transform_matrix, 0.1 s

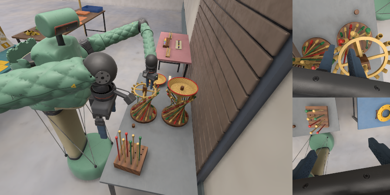R 496 -551 1446, 0 0 -100, 0 -100 0, 110. L 623 51 1162, 1 -8 -100, -81 58 -6, 29. Base. Camera 631 -890 1868, -2 75 -66, 100 8 5
right matrix: 1.000 0.000 -0.003 0.496 0.000 -1.000 0.001 -0.551 -0.003 -0.001 -1.000 1.446; gripper: 0.110
left matrix: -0.584 -0.812 0.008 0.623 -0.809 0.581 -0.084 0.051 0.064 -0.056 -0.996 1.162; gripper: 0.029
base: 0.000 0.000 0.000

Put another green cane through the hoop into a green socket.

right matrix: 1.000 0.000 -0.002 0.496 0.000 -1.000 0.001 -0.551 -0.002 -0.001 -1.000 1.446
left matrix: -0.660 -0.750 0.040 0.615 -0.751 0.658 -0.050 -0.001 0.011 -0.063 -0.998 1.175
